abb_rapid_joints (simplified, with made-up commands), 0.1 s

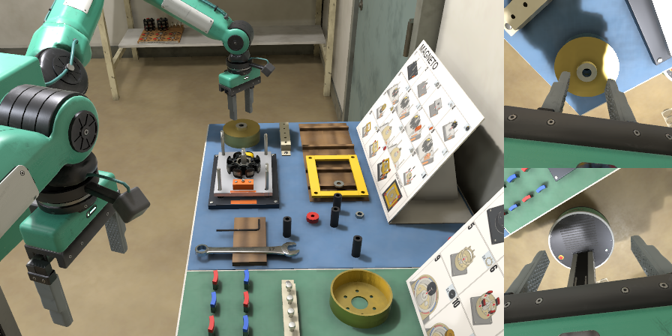R joints 109 40 -81 125 -66 99 -92, 403 -129 285, 0 0 -100, 0 -100 0, 110. L joints 36 117 -65 107 107 -60 -36, 300 683 75, 0 -1 -100, -45 -89 1, 47. Torso joints 580. Base. Camera 730 -471 731, -27 78 -57, 95 31 -2
T_ROB_R: MoveAbsJ [108.8,40.4,-80.6,125.2,-65.6,98.8,-92.1], v10, fine, tool0;
T_ROB_R: g_MoveTo 110.0;
T_ROB_L: MoveAbsJ [36.1,117.0,-65.0,106.8,106.5,-60.3,-36.2], v10, fine, tool0;
T_ROB_L: g_MoveTo 47.4;
Set_torso [579.5];
Set_base [0.0,0.0,0.0];

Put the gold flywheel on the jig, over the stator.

T_ROB_R: MoveAbsJ [108.8,40.5,-80.6,125.3,-65.6,98.8,-92.2], v10, fine, tool0;
T_ROB_L: MoveAbsJ [35.5,116.4,-65.9,106.5,105.2,-59.1,-36.4], v100, fine, tool0;
Set_base [0.1,0.0,0.0];
